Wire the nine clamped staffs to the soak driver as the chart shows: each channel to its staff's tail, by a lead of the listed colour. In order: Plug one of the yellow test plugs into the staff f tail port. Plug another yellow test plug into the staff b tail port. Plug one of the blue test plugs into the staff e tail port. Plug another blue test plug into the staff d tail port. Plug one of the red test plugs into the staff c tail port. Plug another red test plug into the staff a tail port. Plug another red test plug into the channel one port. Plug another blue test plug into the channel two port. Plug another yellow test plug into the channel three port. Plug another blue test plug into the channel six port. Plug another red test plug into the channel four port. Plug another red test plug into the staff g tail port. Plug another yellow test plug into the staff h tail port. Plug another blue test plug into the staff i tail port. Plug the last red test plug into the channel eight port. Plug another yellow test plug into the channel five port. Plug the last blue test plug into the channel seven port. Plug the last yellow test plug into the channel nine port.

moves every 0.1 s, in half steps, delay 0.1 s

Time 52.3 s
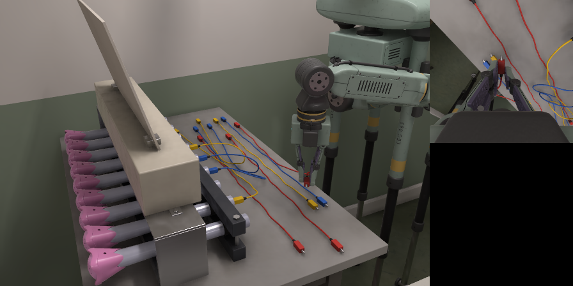C527 R548626451500600500404500526012e635585466

R443494522500536502500
R441494522500538500500e444494483
R441494522498538500500
R441494522498538500500
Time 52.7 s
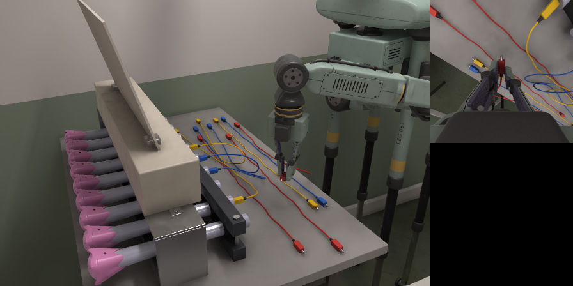C527 R536625456501600500414500552012e623584462

R441496522500538502500
R441500520500538502500
R440504518500536500500
R442510516500536500500e442502493
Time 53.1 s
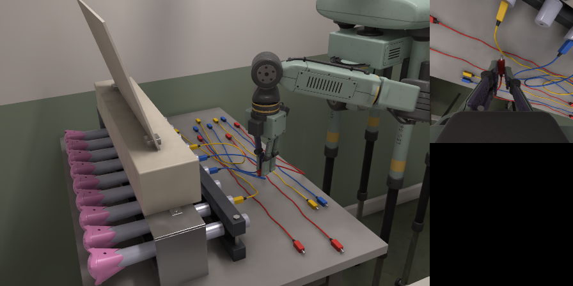C527 R523625460500600500432500573012e610585459

R443518512500538500500
R446526507500538502500
R450534502500534502500
R459534497498524502500
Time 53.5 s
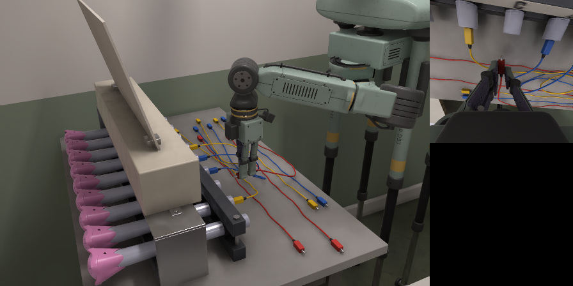C527 R511630461500600501454500589012e600589458

R467528497498514500500
R482514499
hold
hold
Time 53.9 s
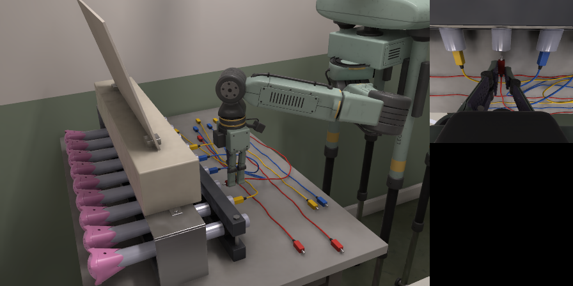C527 R507634461500600500459500591012e595591458

hold
hold
R498502498
R493502495502498500500
R491502495
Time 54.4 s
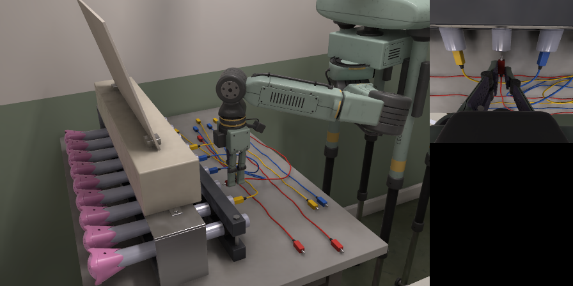C527 R507634461500600500459500591012e595591458

R489502496
R489500496
R489500496
R489502494
